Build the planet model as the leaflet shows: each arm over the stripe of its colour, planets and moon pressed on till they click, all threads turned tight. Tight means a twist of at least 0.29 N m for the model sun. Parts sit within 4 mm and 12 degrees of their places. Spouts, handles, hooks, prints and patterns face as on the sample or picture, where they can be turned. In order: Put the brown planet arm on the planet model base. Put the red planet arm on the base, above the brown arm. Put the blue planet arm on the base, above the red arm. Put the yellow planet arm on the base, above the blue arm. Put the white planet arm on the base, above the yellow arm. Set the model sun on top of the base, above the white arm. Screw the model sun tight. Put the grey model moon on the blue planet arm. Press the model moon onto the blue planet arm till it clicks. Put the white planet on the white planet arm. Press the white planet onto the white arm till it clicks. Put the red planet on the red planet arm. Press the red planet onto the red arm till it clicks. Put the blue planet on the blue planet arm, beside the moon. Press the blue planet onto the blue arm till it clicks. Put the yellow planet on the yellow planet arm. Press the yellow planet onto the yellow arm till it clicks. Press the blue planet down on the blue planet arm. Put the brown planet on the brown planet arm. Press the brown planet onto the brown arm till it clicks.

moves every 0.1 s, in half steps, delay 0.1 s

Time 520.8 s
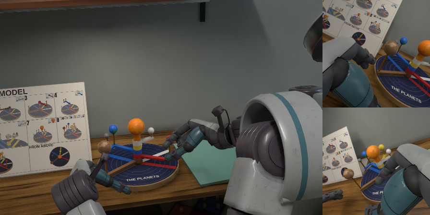C524 R501646499418556493492501600031t522523653i522594654m509555593e617639561 L456666493552561560573505432119t521514652i530370654m506370655e508702372

hold
hold
hold
hold
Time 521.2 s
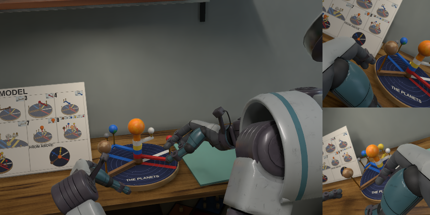C524 R501647498418557493492501600031t522523653i522594654m509555593e617639561 L456666493552561560573505432119t521514652i530370654m506370655e508702372

hold
hold
hold
hold
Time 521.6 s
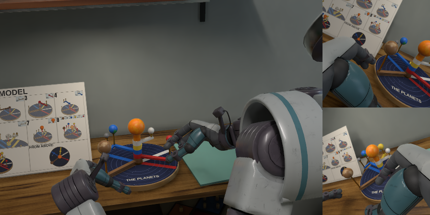C524 R501647498418557493492501600031t522523653i522594654m509555593e617639561 L456666493552561560573505432119t521514652i530370654m506370655e508702372

hold
hold
hold
hold
